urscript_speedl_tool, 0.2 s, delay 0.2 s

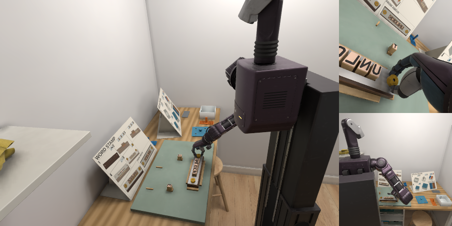R 94 772 932, 0 100 0, -86 0 50, 16, tips 4 25 103, 21 52 105, 10 55 106, -8 34 48, -18 34 44. Base. Camera 835, -5 45 89, 99 11 0

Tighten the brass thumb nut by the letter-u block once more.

speedl(in_tool([-0.001, -0.003, -0.004, -0.01, -0.01, -1.65]), a=5)
rq_move(151)
set_thumb([0.030, -0.015, 0.005])
set_index([-0.005, 0.032, -0.001])
set_middle([-0.012, 0.016, -0.005])
set_ring([0.000, 0.000, 0.008])
set_little([-0.002, 0.002, 0.005])
set_base([0.000, 0.000, 0.00])
